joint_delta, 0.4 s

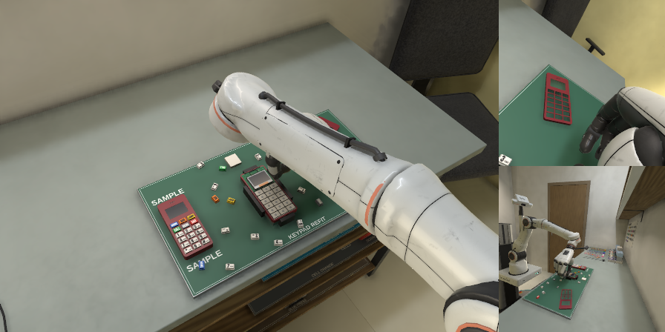R joints -4 22 86 -69 96 76, 649 -104 48, 0 -5 -100, -2 -100 5, 7, tips 24 46 155, 25 86 157, 9 61 105, -14 57 93, -31 55 85. Torso joints 331. Base. Camera 262 267 688, 53 -35 -77, -50 -86 5

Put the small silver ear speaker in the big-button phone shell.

R560491549504431526496t500504498i501495498m500500497r500500497l500500497 B500500500
